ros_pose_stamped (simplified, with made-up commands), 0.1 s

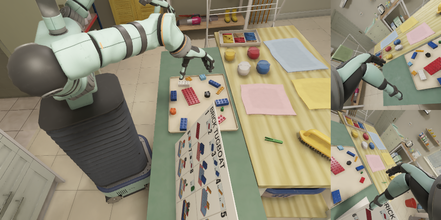R 429 -360 352, 0 0 -100, 100 0 0, 81, tips 13 -10 103, 18 89 104, 3 90 105. L 466 32 366, 0 0 -100, -100 0 0, 81, tips 13 10 103, 18 -89 104, 3 -90 105. Base. Camera 195 -822 748, 16 66 -74, 93 -35 -11
right_pose: {position: {x: 0.4291, y: -0.3597, z: 0.3523}, orientation: {x: 0.707, y: 0.707, z: 0.002, w: 0.000}}
right_gripper: {position: 0.0806}
right_thumb: {thumb_x: 0.0126, thumb_y: -0.0103, thumb_z: 0.1033}
right_index: {index_x: 0.0178, index_y: 0.0890, index_z: 0.1043}
right_middle: {middle_x: 0.0034, middle_y: 0.0896, middle_z: 0.1053}
left_pose: {position: {x: 0.4663, y: 0.0318, z: 0.3664}, orientation: {x: 0.707, y: -0.707, z: -0.001, w: 0.001}}
left_gripper: {position: 0.0806}
left_thumb: {thumb_x: 0.0127, thumb_y: 0.0103, thumb_z: 0.1033}
left_index: {index_x: 0.0178, index_y: -0.0890, index_z: 0.1043}
left_middle: {middle_x: 0.0034, middle_y: -0.0895, middle_z: 0.1053}
base: {forward: 0.0000, left: 0.0000, turn_left: 0.000}

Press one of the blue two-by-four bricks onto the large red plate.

right_pose: {position: {x: 0.4291, y: -0.3602, z: 0.3524}, orientation: {x: 0.707, y: 0.707, z: -0.002, w: -0.002}}
left_pose: {position: {x: 0.4666, y: 0.0316, z: 0.3666}, orientation: {x: 0.707, y: -0.707, z: -0.002, w: 0.000}}
base: {forward: 0.0011, left: -0.0105, turn_left: -0.058}
